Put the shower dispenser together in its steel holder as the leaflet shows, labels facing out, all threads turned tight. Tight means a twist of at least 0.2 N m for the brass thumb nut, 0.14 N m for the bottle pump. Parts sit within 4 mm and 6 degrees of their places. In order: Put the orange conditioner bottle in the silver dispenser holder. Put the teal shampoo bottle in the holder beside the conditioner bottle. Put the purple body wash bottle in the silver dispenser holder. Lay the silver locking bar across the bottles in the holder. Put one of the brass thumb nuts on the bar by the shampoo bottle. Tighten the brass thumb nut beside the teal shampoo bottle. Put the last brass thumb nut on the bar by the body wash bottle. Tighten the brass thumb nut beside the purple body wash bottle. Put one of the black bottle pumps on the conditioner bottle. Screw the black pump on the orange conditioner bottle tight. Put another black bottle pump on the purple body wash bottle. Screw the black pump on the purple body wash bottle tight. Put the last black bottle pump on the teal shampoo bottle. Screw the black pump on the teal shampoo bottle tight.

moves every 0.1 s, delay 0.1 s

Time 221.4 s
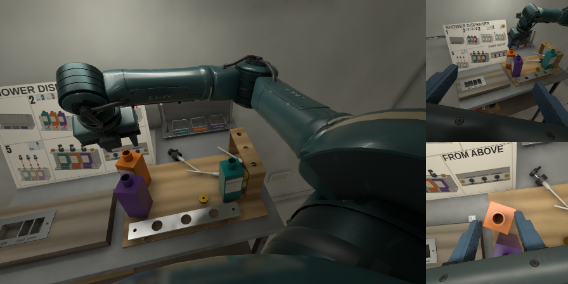C544 R444590336486591538594500534048e520550343 L402534221515532593596517479110e421578136 E460544

R499519503500500501495
R499515503
R499513503
R499507503
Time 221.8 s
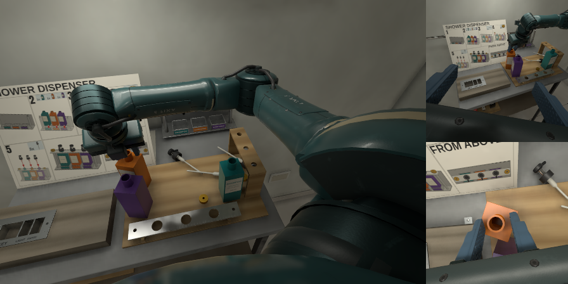C544 R443598337486591538594500534038e522555342 L402534221515532593596517479110e421578136 E460544

hold
R500500500
R500500499500500500463
hold
